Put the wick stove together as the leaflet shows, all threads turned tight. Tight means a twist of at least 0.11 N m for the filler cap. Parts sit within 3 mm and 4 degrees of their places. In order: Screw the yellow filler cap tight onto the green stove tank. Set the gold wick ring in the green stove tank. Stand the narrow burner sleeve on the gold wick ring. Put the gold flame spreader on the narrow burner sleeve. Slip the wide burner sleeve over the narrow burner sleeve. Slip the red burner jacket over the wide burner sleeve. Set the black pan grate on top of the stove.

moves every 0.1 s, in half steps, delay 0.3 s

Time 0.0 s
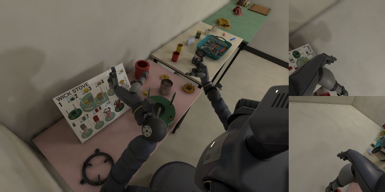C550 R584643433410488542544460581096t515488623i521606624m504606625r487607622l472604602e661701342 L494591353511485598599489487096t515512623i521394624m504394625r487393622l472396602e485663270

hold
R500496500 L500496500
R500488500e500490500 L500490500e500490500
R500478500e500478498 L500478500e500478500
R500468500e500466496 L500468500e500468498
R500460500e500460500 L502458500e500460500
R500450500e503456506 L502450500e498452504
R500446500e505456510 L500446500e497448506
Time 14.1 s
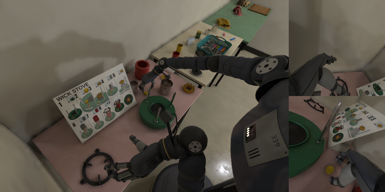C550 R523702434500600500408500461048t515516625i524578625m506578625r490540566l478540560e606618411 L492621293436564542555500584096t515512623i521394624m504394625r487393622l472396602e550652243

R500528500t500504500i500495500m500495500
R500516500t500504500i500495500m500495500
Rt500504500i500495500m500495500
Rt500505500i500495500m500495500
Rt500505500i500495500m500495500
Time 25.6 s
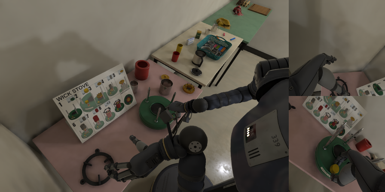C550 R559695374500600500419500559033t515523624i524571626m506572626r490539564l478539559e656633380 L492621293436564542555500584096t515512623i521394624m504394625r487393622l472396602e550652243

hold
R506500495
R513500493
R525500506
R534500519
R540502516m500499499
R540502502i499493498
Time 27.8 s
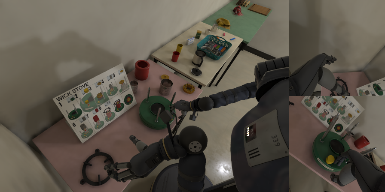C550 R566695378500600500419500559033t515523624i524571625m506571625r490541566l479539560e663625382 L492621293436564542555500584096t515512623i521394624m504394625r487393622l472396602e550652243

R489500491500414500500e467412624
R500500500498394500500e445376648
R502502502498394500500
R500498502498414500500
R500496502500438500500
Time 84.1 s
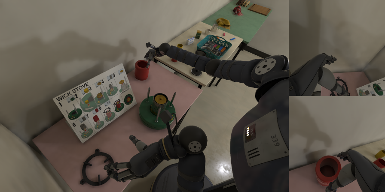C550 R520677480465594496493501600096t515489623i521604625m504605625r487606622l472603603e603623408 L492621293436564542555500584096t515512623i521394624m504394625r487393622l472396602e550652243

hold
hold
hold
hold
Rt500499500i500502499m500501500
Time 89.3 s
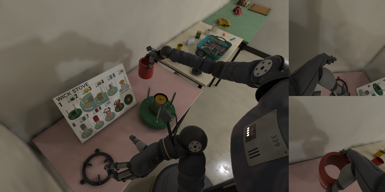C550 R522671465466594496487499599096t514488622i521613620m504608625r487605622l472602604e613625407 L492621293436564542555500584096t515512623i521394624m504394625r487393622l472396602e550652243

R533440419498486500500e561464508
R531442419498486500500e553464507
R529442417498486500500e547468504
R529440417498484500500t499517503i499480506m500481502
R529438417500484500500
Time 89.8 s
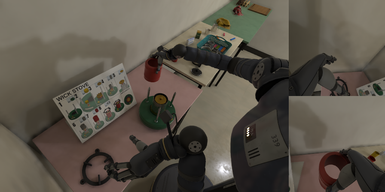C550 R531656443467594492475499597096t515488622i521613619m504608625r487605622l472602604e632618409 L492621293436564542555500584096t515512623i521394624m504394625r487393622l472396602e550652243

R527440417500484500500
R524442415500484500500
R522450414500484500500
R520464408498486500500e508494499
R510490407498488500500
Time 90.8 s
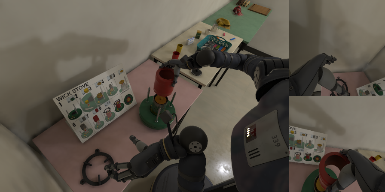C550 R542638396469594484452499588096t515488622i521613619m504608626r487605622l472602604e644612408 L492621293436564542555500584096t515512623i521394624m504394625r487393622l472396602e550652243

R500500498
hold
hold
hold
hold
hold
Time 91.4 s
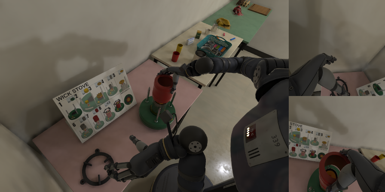C550 R540642390470594483450500587096t515489622i521614619m504609625r487605622l472602604e641615408 L492621293436564542555500584096t515512623i521394624m504394625r487393622l472396602e550652243

Rt497516502m502477502r500495501
R502500498
R504512496
R505528493498500502500e519504490
R506540495498500504500
R504548500
R502552500
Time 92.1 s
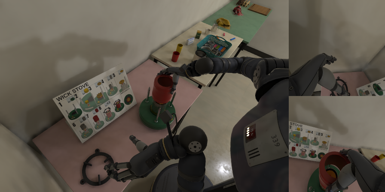C550 R541643390470594483450500587096t516488622i521615619m504610625r487604622l472602604e641616407 L492621293436564542555500584096t515512623i521394624m504394625r487393622l472396602e550652243

R500554500
R500554500
R500552500
R500552498t496518502i499476507r501497501e505516486
R500552498
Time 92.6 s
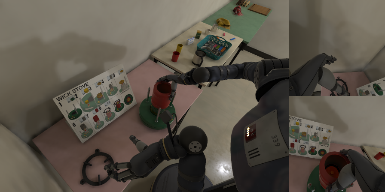C550 R541656390468593482450500587096t516488623i521615619m504610625r487604622l472602604e646620402 L492621293436564542555500584096t515512623i521394624m504394625r487393622l472396602e550652243

R500544500
R502536500
R502526500
R500518500
R500512500
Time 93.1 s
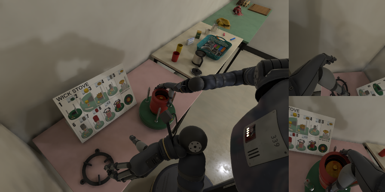C550 R541670389468593482450500587096t515488623i522615619m504610625r488605622l472602604e648625397 L492621293436564542555500584096t515512623i521394624m504394625r487393622l472396602e550652244

R500512500
hold
hold
hold
hold
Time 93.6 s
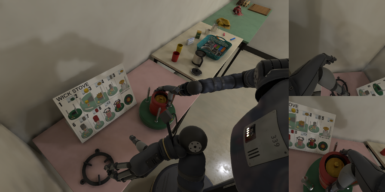C550 R541676390468593482450500587096t515488623i522615619m504610625r488605622l472602604e648627394 L492621293436564542555500584096t515512623i521394624m504394625r487393622l472396602e550652244

Lm500501500
Li498500500m500515500r500508501l500501501
Li496500500m500547485r500538496l502520507
Rt497518502i498475507m501478502 Li495500500m501554465r502563471l505552498
Lm502540454r502552450l507562471
Li498500500m502516466r502524452l505539452
Lr501504474l501512463
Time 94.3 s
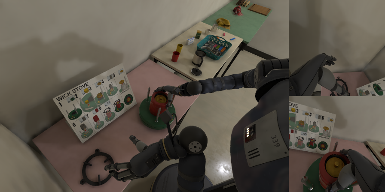C550 R541676389468593482450499587096t515488623i522615619m505610625r488605622l472602604e649627394 L492621293436564542555500584092t515512623i519394624m504416623r487408623l472402605e550652243

Lm501501494l500499484
hold
Rt499509502i499488505m501489502r500498501 Lt500492501i500508501r500500499l501500498
Rt500499500i500500501m500499500r500499500 Lt500488501i500511501
R500488500t500499500i500501499m500501499r500501500 L496510504500502500500t500486501i500512501
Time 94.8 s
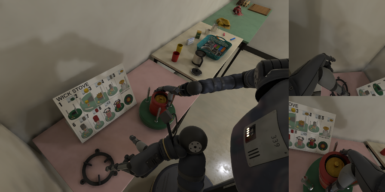C550 R541676389468593482450499587096t515489623i521615619m505610625r488605622l472602604e649627394 L492621293436564542555500584072t515512623i515395624m506456575r490460567l478461562e550652243

R502470502t499499500i500500499m500502498r500503499l500502499 L489526511498504498500t500494501i500506501l500500499
R503454508t500499500i500502498m500503498r500504498l500504498e500472524 L480548520498508496500t500483501i500519501m500500498r500499498l500500498
R501444516498500500500t500494497i500507494m500507495r500508496l501506496e501462532 L473568529498512496500t500496500i500504500m499500500r500499500l500500499
R491450537496500504500t500488493i500511491m500509493r500511493l500511492e501458534 L469582533495514494500t501484499i501514499m500500499r500499498l500499498
R478464566495500509500i499507495m500505495l500509493 L471586535495514494500t500505499i500493499m500500501r500500501l500500501
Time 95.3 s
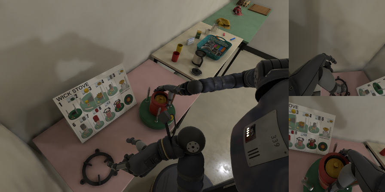C550 R542673390468593482450499587096t515486622i522617618m504612624r488606622l472602603e649626395 L491624294437565542556500583051t515498625i515408626m507456574r490460566l479461560e551652242

R466476587493500511500t498495496i499501500r500506496 L475590534495510492500e508504483
R463480596493500513500t500499499i500495504l500504497 L481592532495508490500e507502491
R461482598493500515500i500494505 L484594526495506488500e508502495
R463482598493500515500i500494504 L488596519497504488500e510504497
R463482596493500513500 L489596515497504490500e495498488
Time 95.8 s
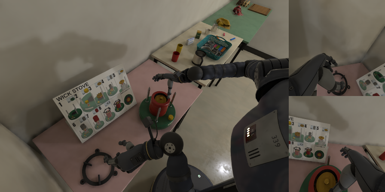C550 R537662403463590479450500587096t515474616i521627610m504620617r487619614l472613595e648615404 L483645303445570546565500576041t515491625i515414625m506456574r490460566l478461559e554654236

R461482596493500513500m500499500 L489598511495504494500e482494482
R461482596493500513500 L486598505494504497500e486496483
R462484594493502513500 L486598501496504498500e497500492
R464482594493502513500 L486596501496504498500
R466482591493502513500 L488592501496506498500
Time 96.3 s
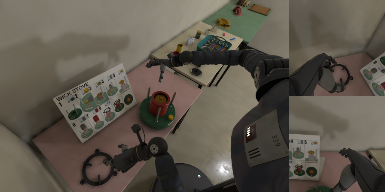C550 R526657429453584472450500586096t515474616i521619616m504620617r487620613l472616593e641606412 L480672308453576545568498574046t515495624i515411625m506456574r490460566l478461560e554653234

R466484589495502512500 L490578503496504498500
R466486587495500512500 L492558501498502498500
R469488575495500511500 L494532501498502500500e492498503
R477490554497500506500 L498512498
R487494531498500504500 L500502498
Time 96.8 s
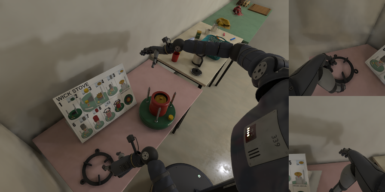C550 R516652454443576468451500587096t515474616i521619616m504619617r487620613l472616593e629604417 L477697308456578544570500571046t515495624i515411625m506456574r490460566l478461560e554654235

hold
hold
hold
hold
hold
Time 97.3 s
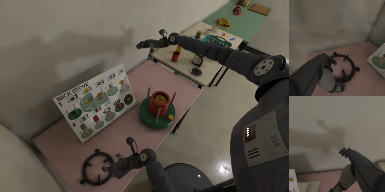C550 R510650466439571464450500587096t515474616i521619616m504619617r487620613l472616593e618610416 L476701308456579543571500571046t515495624i515411625m506456574r490460566l478461560e553653235

R500500500 L491510507t500494500i500506500
L483522516
L482528520502500498500i500506500
L482530518t500496500i500505500
L483526516500500500500t500496500i500505500
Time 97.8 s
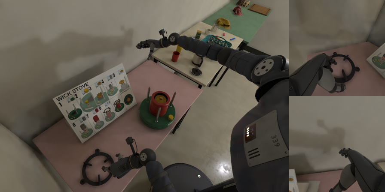C550 R511650466439571465450500587096t515474616i521619616m504619617r487620613l472616593e618610416 L475702309456579543571500571044t515494624i515413625m506456574r490460566l478461560e552653236

L487522511i500505500
L495512507t500497500i500505500
Lt500496500i500505500
L500502500t500496500i500505500
Lt500496500i500504500
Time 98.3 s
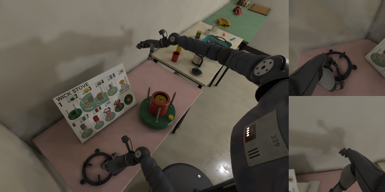C550 R511650466439571465450500587096t515474616i521619616m504619617r487620613l472616593e618610416 L471709313457579544571500571032t515486624i515422625m506456574r490460566l478461560e549652244

Lt500496500i500499500
Li500504500
Lt501489498i501513498m500500498r500500498l501499498
Lt501481496i502522495m500500497r500500497
Lt502478495i503523494m500500497r500500497l501499497
Lt502476494i503525493m500500497r500500497
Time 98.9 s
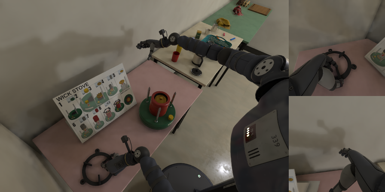C550 R511650466439571465450500587096t515474616i521619616m504619617r487620613l472616593e618610416 L470710314457579544571500571025t515481625i515426626m506456574r490460566l478461560e549652244

Li503524493m500500497r500500497l500500498
Lm500500497r500500497l500500498
Lm500500497r500500497l500500498
hold
L500496500m500500497r500499497l500499498
L500478500
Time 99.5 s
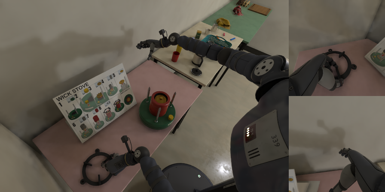C550 R511650466439571465450500587096t515474616i521619616m504619617r487620613l472616593e618610416 L470710314457579544571500571023t515480624i515428625m506456568r490460561l479460555e549652244

L502460502
L509448513500508500500m500499498r500499498l500499498e496500482
L521442528500516500500e494500482
L533436549500526502500t499477494r499499499e497500488
L542438562500534502500e497498494
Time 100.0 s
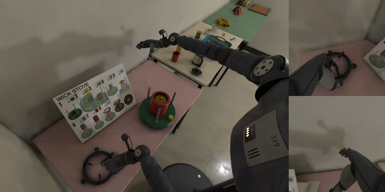C550 R510650466439571465450500587096t515474616i521619616m504619617r487620613l472616593e618610416 L471705314457579544571499570023t517480624i514428625m506456564r490459557l478459553e550652243

L546440568500536502500e492496499
L549440570500536500500
L550438568500538500500
L550438566500538502500
L554438561500538502500e481492508
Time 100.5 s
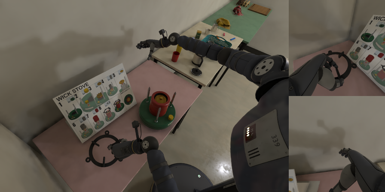C550 R511650466439571465450500587096t515474616i521619616m504619617r487620613l472616593e618610416 L481689330471579554587499548023t516480624i514428625m506455563r490458556l478458551e548651241

L557438557500536500500e477490510
L559438555500536500500e477488512
L563438552500536502500
L565436548500536502500t498477494r500499500
L566438546500536500500
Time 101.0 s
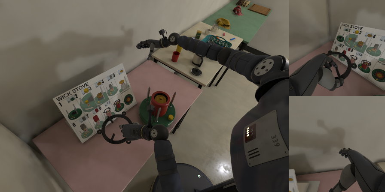C550 R511650466439571465450500587096t515474616i521619616m504619617r487620613l472616593e618610416 L495674345489579560598499519023t516480624i514428625m506455563r490458556l478458551e544650243

L568438546502536500500e476484526
L570442546502536500500e476482528
L573450548500536502500e483482534
L577464549500538502500e483480534
L581482549502538500500e467470529
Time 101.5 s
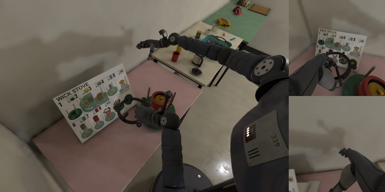C550 R511650466439571465450500587096t515474616i521619616m504619617r487620613l472616593e618610416 L515657360511579561598499483023t514480624i514428626m506455563r490457556l478458551e539646249

L583500549502538500500e448456527
L583514547500536500500e443446531
L578522543500534500500e449444537
L561520535500528500500e463452534
L542512522502518500500e474464526
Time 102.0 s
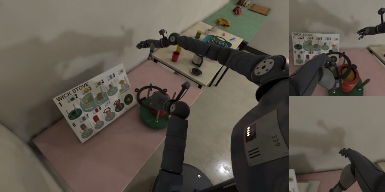C550 R511650466439571465450500587096t515474616i521619616m504619617r487620613l472616593e618610416 L538652374531579553587500450023t514480624i514428626m506455563r490457556l478458551e531639258

L521504510502510500500e485480513
Le494492505
hold
hold
hold
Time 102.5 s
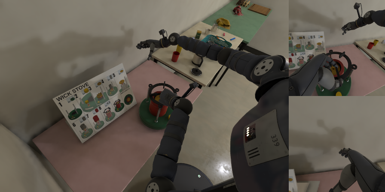C550 R511650466439571465450500587096t515474616i521619616m504619617r487620613l472616593e618610416 L550656380541579546576499435023t514480624i515428626m506455563r490457556l478458551e522628265

hold
L500498498502500502500t502478495
L500498498
hold
hold
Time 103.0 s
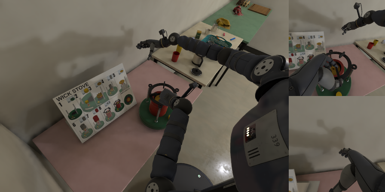C550 R511650466439571465450500587096t515474616i521619616m504619617r487620613l472616593e618610416 L550656380541579546576499435023t514480624i514428626m506455563r490457556l478458551e522628265

L504504500503498508500
L508508499503496516500
L510508499504494518500
L506504499505494514500
L504506500503498508500
